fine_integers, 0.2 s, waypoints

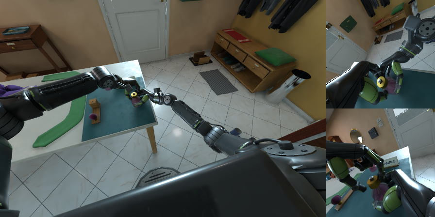R 561 24 42, 0 91 -40, 100 3 7, 45, tips 15 15 124, 21 74 125, 4 76 125, -12 76 121, -28 71 109. L 557 21 93, 2 0 -100, -72 70 -1, 40, tips 15 -19 124, 24 -75 125, 6 -74 125, -10 -39 65, -22 -40 57. Base. Camera 92 -20 568, 56 -16 -81, -28 -96 0
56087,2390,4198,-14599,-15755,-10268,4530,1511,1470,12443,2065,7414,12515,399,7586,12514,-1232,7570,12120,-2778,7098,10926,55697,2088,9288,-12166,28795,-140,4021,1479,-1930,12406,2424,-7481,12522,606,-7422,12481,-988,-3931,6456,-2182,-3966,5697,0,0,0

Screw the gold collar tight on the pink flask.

56041,2354,3772,-14657,-15737,-10160,3054,1681,5758,11044,2032,5161,11920,464,6117,12118,-1196,7075,12037,-2770,7082,10925,55761,1999,9211,-17021,26279,-178,4055,1427,-1904,12409,2422,-7488,12520,604,-7468,12480,-988,-3985,6539,-2187,-3968,5856,5,12,-1
